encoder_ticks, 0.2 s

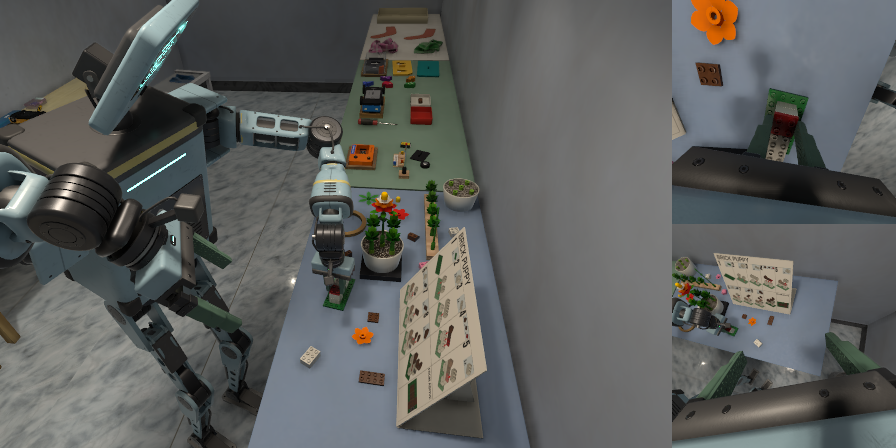R joints -15 142 35 88 -31 56 -24, 524 -245 1328, 40 41 -82, 71 -70 0, 110. L joints 90 37 -111 98 -105 68 -14, 432 208 839, 0 7 -100, -98 -17 -1, 31. Torso joints 504. Base. Camera 855 -510 1753, -39 67 -63, 88 47 -3
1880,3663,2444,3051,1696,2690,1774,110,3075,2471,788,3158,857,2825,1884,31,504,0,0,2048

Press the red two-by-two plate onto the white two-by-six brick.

1882,3667,2447,3045,1698,2694,1774,110,3058,2462,780,3138,843,2812,1889,0,502,0,0,2048
